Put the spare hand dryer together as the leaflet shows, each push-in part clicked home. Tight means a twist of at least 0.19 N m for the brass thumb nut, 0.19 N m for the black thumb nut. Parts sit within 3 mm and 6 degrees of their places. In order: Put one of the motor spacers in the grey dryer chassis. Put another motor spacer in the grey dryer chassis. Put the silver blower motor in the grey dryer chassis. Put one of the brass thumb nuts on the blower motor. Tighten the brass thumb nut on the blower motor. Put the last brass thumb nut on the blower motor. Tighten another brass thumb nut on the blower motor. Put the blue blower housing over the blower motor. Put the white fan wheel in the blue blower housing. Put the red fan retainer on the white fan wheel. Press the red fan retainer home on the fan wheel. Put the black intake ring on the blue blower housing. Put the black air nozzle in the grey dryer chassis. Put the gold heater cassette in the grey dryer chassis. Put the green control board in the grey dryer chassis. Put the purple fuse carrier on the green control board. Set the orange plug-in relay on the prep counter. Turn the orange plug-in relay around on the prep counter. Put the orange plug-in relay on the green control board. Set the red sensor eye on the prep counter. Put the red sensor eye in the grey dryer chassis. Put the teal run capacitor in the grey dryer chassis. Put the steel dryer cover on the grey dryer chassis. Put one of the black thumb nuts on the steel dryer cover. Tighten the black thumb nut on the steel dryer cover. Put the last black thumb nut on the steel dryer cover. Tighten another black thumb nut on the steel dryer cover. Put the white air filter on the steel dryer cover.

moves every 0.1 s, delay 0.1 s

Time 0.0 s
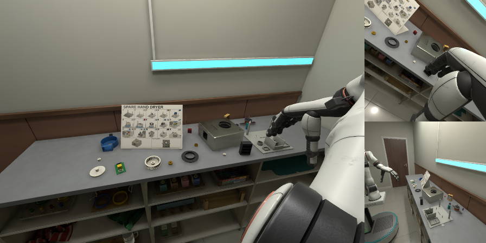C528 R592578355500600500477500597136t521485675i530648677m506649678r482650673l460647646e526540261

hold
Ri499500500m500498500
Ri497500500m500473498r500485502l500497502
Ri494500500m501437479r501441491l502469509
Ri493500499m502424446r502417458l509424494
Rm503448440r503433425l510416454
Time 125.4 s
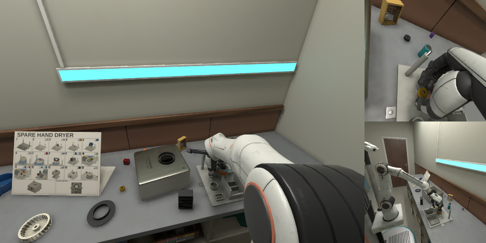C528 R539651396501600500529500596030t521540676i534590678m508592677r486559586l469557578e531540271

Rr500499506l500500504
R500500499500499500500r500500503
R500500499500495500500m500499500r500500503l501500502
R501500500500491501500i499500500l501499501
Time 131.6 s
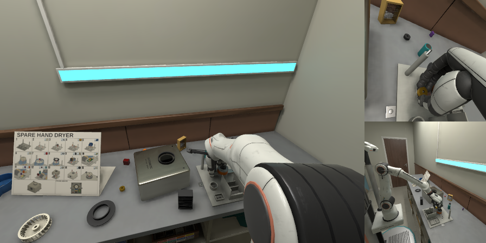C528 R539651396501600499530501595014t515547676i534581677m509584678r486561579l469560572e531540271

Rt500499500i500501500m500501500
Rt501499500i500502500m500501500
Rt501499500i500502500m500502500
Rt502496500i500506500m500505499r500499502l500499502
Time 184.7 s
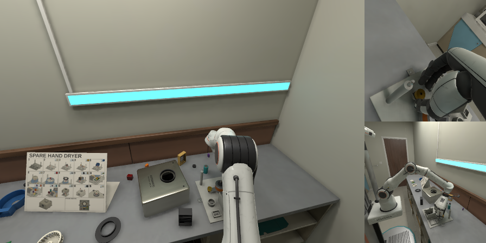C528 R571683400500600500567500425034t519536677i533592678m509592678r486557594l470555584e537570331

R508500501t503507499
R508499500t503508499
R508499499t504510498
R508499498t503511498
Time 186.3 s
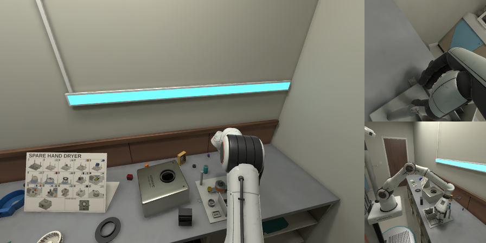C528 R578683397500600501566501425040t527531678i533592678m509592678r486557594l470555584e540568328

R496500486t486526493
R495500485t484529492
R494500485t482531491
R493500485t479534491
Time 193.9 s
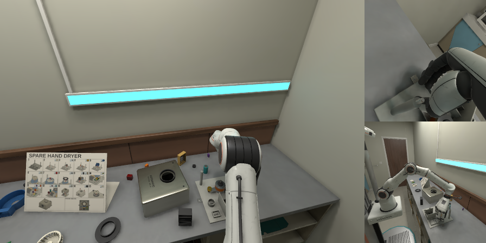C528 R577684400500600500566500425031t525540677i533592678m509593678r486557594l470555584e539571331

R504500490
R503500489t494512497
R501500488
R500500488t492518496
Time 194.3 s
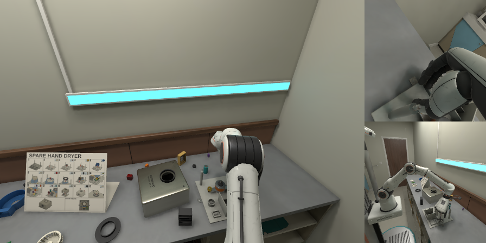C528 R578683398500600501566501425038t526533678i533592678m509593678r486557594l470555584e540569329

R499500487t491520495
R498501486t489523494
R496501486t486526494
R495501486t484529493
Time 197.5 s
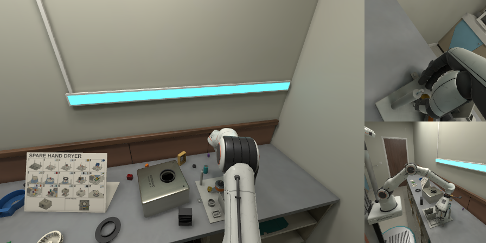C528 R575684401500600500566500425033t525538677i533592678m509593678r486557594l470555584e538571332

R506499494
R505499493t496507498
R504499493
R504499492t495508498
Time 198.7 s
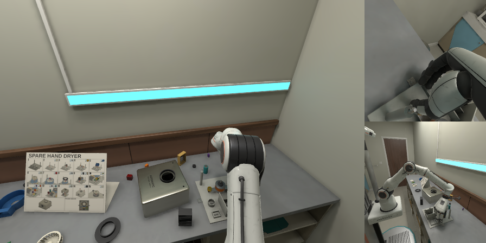C528 R578683396500600502566501425041t530529679i533592678m509593678r486557594l470555584e540567327

R493501485t482532491
R492501485t480534490
R491501485t478535490
R490501485t477537489
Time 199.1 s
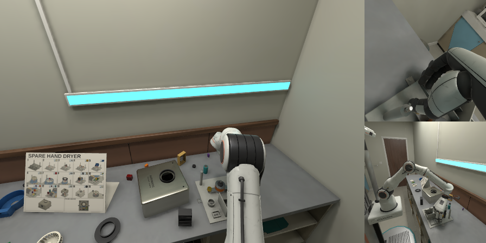C528 R577683395500600502565501424040t534530678i533592678m509593678r486557594l470555584e539567326

R489500484t476537488
R488496483t475537488
R487491483t472538487
R489486489t471538487
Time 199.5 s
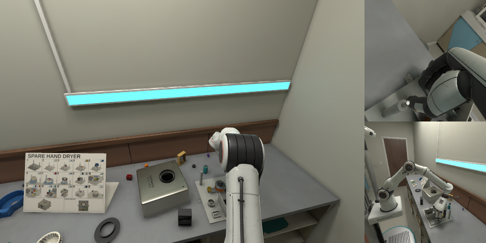C529 R575683394501600501564500423022t536549674i533592678m509593678r486557594l470555584e538566326

R494484508t492497500
R495492516t507477509
R493499515t510474510
R495501508t508483506
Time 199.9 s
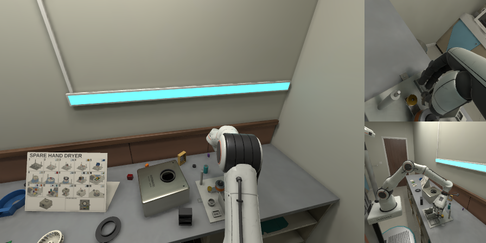C528 R571678397500600500566500425018t516552673i533592678m509593678r486557594l470555584e537566327

hold
hold
hold
R498504501
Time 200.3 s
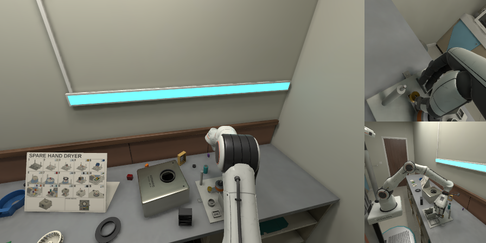C528 R570679399500600500566500425029t521541677i533592678m509593678r486557594l470555584e536567328

R497509503
R500511502
R504510500
R506507500
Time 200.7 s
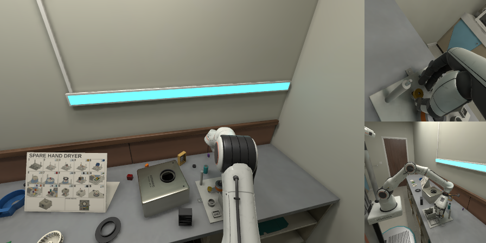C528 R570682400500600500566500425032t520538677i533592678m509593678r486557594l470555584e536569330

R507503501
R507500502t503505499
R507499501t503507498
R508499500t503508498
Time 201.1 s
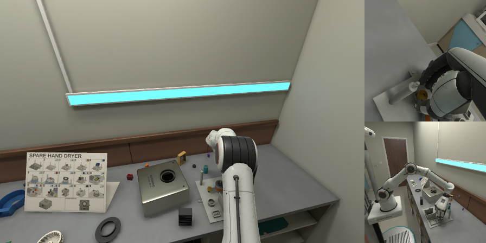C528 R572684401500600500567500425035t520536677i533592678m509593678r486557594l470555584e537571332

R508499499t503509498
R509499498t504511498
R508499497t502511498
R507499495t500512498
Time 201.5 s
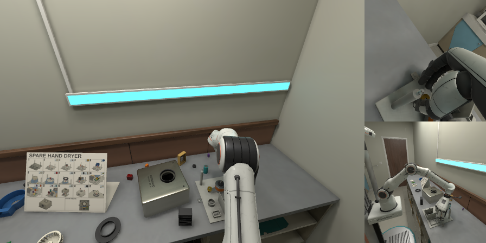C528 R575684401500600500566500425032t525539677i533592678m509593678r486557594l470555584e539571332

R506499494t498510498
R505499494t497508499
R504499493t495507499
R504499491
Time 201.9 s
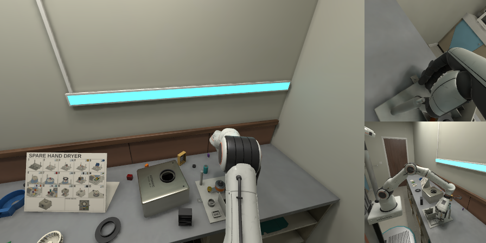C528 R577684400500600500566500425030t526540677i533592678m509593678r486557594l470555584e539571331

R504500490t494509498
R502500489t493512497
R501500489
R500500488t491517496
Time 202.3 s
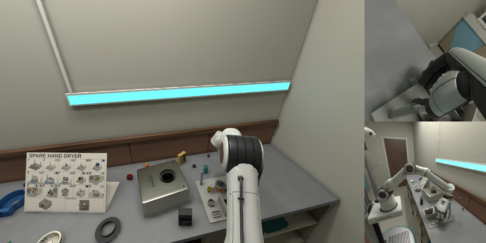C528 R578683398500600501566501425037t527534678i533592678m509593678r486557594l470555584e540569329

R499500487t490520495
R498501486t488523494
R497501486t486526493
R495501485t483528492
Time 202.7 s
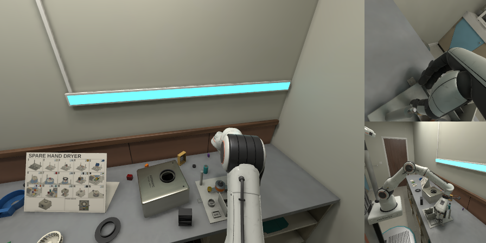C528 R578683396500600502566501424041t531529679i533592678m509593678r486557594l470555584e540567327

R493501485t481531491
R492501485t479533490
R491501485t478535490
R490501485t476536489
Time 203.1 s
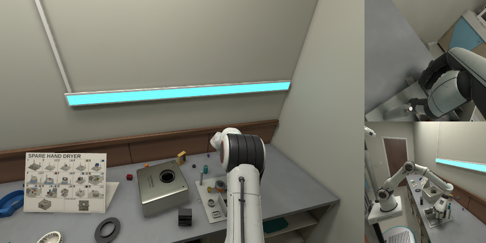C528 R576683395501600503565502424040t535531678i533592678m509593678r486557594l470555584e539566326

R489500485t475537488
R488496483t475537488
R487491483t473537487
R489486490t470538487
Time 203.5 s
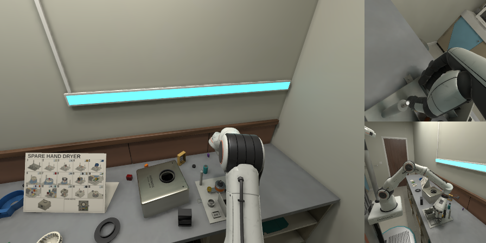C529 R574683394501600502564501423032t540539677i533592678m509593678r486557594l470555584e538566326

R490485498
R493488512t495493503
R493498515t508476510
R494502509t510475509
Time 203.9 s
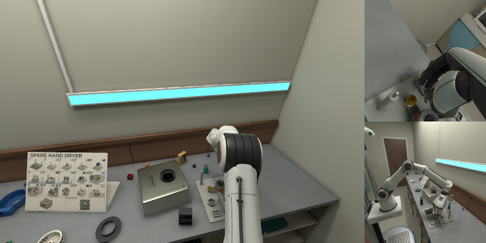C528 R571678397500600500566500425008t512562669i533592678m509593678r486557594l470555584e537565327

R498500502t507484505
Rt503493502
hold
R500500500
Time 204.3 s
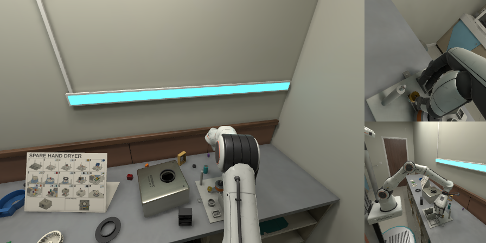C528 R570679398500600500566500425030t521541677i533592678m509593678r486557594l470555584e536567328

R498504502
R497508503
R500511501
R504510499
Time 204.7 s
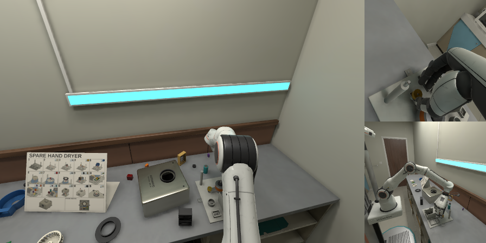C528 R570681400500600500566500425030t521540677i533592678m509593678r486557594l470555584e536569330

R506507499
R506503501t502504499
R507500502t502506499
R508499502t503507499
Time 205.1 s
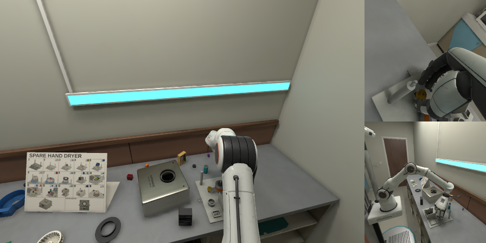C528 R571684400500600500567500425034t519536677i533592678m509593678r486557594l470555584e537570331

R509499501t504508499
R508499499t504509498
R508499497t503510498
R508499496t502511498
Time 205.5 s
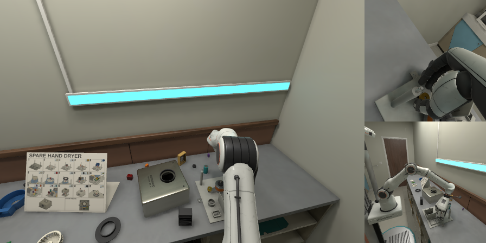C528 R575684401500600500567500425034t524537677i533592678m509593678r486557594l470555584e538571332

R507499495t500511498
R506499495t498511498
R505499494t496508498
R505499493t495506498
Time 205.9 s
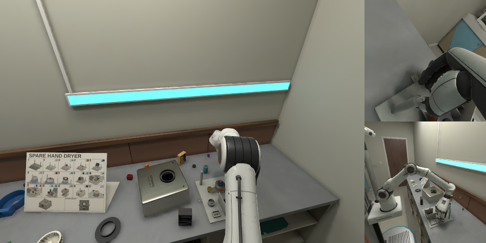C528 R577684401500600500566500425029t526542677i533592678m509593678r486557594l470555584e539571331

R504499491t495507498
R504500490t494510498
R503500489
R501500488t493515496
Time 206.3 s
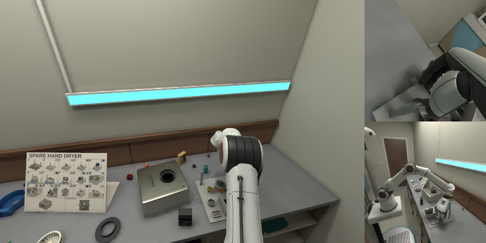C528 R578684399500600501566501425036t525534678i533592678m509593678r486557594l470555584e540569330

R500500488t492518495
R499500487t490521495
R498500487t488524494
R496501486t486527493
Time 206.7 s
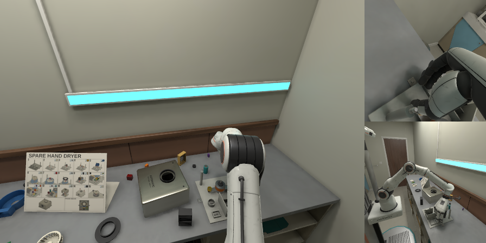C528 R578683397500600502566501425041t529530678i533592678m509593678r486557594l470555584e540567328

R495501485t484529492
R494501485t481531491
R493501485t479534491
R491501484t478536490
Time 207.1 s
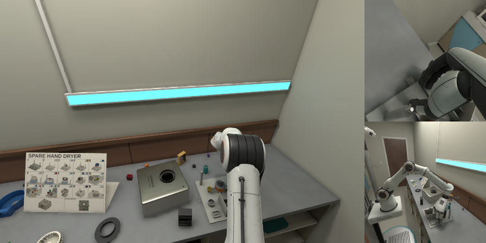C528 R577683395500600502565502424041t533530678i533592678m509593678r486557594l470555584e539567326

R489501484t476537489
R489500484t476538488
R488496483t473538487
R487491483t472538487
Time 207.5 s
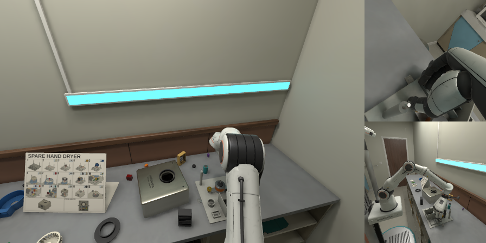C529 R575683395501600502564501423037t539533678i533592678m509593678r486557594l470555584e538566326

R489486490t471536487
R492485504t483506496
R495492515t506479508
R493499515t510474510
